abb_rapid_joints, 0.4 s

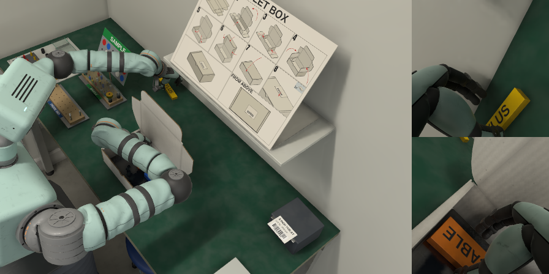R joints 92 26 -79 110 81 -117 143, 468 49 41, 0 0 -100, 100 -1 0, 53, tips 13 7 105, 18 72 106, 4 72 105. L joints 86 45 -70 57 72 -61 45, 752 242 43, 7 23 -97, -98 17 -3, 42, tips 13 -12 104, 18 -67 105, 3 -67 105. Torso joints 158. Base. Camera 11 -763 1216, 45 47 -76, 77 -63 6
T_ROB_R: MoveAbsJ [92.3,26.0,-79.4,109.9,81.5,-116.5,142.7], vmax, fine, tool0;
T_ROB_R: g_MoveTo 52.6;
T_ROB_R: Set_thumb [12.7,6.6,104.9];
T_ROB_R: Set_index [17.8,72.0,105.7];
T_ROB_R: Set_middle [3.7,71.6,105.4];
T_ROB_L: MoveAbsJ [86.3,44.8,-70.3,57.5,71.5,-61.3,44.8], vmax, fine, tool0;
T_ROB_L: g_MoveTo 41.9;
T_ROB_L: Set_thumb [12.7,-12.2,104.3];
T_ROB_L: Set_index [17.6,-66.7,105.4];
T_ROB_L: Set_middle [3.3,-66.6,105.4];
Set_torso [158.2];
Set_base [0.0,0.0,0.0];

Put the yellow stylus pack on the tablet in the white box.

T_ROB_R: MoveAbsJ [99.6,32.9,-75.4,116.8,93.8,-120.3,144.9], vmax, fine, tool0;
T_ROB_R: g_MoveTo 52.8;
T_ROB_R: Set_thumb [12.6,6.6,104.9];
T_ROB_R: Set_index [17.7,71.3,105.7];
T_ROB_R: Set_middle [3.7,72.1,105.4];
T_ROB_L: MoveAbsJ [84.3,42.7,-70.5,54.5,69.5,-57.8,43.1], vmax, fine, tool0;
T_ROB_L: g_MoveTo 36.8;
T_ROB_L: Set_thumb [12.7,-13.8,104.3];
T_ROB_L: Set_index [17.6,-64.7,105.4];
T_ROB_L: Set_middle [3.3,-64.6,105.4];
Set_base [0.0,-0.1,0.0];
